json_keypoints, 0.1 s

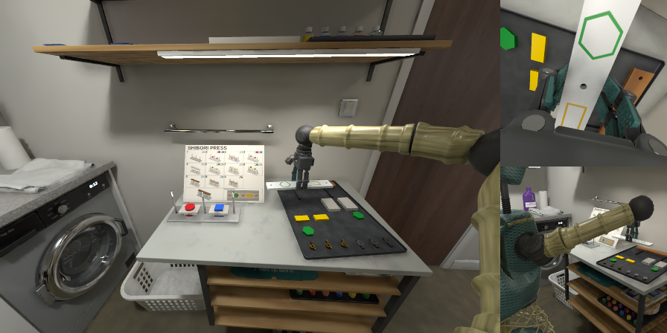R 776 -372 130, 1 0 -100, 99 -11 1, 56. Base. Camera 141 -18 540, 89 -16 -43, -18 -98 0
{"arm": {"points": [775.0, -371.4, 250.1, 738.2, -367.4, 129.9, 813.3, -376.0, 130.4]}, "base": [0.0, 0.0, 0.000]}

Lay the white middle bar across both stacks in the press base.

{"arm": {"points": [754.7, -312.4, 269.6, 723.9, -308.4, 149.4, 786.9, -316.8, 149.9]}}
